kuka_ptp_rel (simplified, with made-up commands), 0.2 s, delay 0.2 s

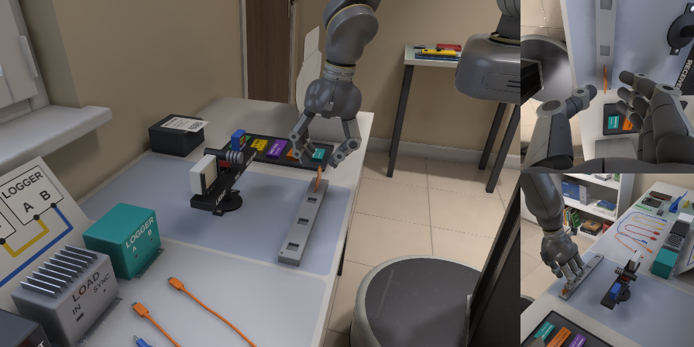R joints -43 31 -3 131 -12 14 37, 386 261 100, 11 2 -99, 98 16 11, 36, tips 0 -31 176, 30 28 178, 0 28 178, -30 28 178. Torso joints 803. Base. Camera 144 963 477, 43 -75 -50, -87 -49 -1

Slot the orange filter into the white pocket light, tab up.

PTP_REL {A1 -0.33, A2 2.55, A3 -0.25, A4 -0.90, A5 0.14, A6 -1.40, A7 0.32}
GRIP(25.8)
SET_thumb({thumb_x 0.0, thumb_y 4.8, thumb_z 0.1})
SET_index({index_x 0.0, index_y -4.7, index_z -0.2})
SET_middle({middle_x 0.0, middle_y -5.3, middle_z 0.1})
SET_ring({ring_x 0.0, ring_y -4.3, ring_z 0.0})
